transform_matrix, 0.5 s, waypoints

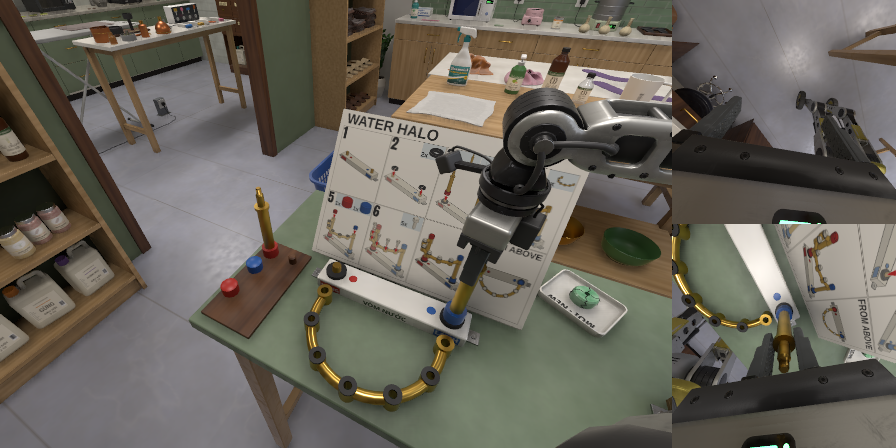R 305 -325 1009, 0 0 -100, 46 -89 0, 27. L 342 455 1150, 0 0 -100, 0 -100 0, 110. Base. Head -23 41. Camera 117 -33 1345, 69 -29 -66, -39 -92 0
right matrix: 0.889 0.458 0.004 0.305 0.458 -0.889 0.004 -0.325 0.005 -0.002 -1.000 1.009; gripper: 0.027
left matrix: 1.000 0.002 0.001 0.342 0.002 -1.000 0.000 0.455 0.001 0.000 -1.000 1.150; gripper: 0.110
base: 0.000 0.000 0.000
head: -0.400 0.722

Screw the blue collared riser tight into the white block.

right matrix: 0.991 0.134 0.005 0.306 0.134 -0.991 0.003 -0.326 0.005 -0.002 -1.000 1.009; gripper: 0.000
head: -0.398 0.722
